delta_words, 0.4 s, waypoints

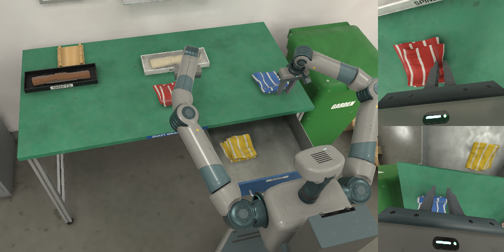R 514 1225 1153, -4 99 13, -97 -1 -24, 34. L 34 1317 1222, -10 99 5, 97 9 24, 14. Base. Camera 2195, 4 80 60, 100 -5 0

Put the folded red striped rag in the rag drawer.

R right 0 L left 8 near 2 tipaway 0 close 7 B500500500
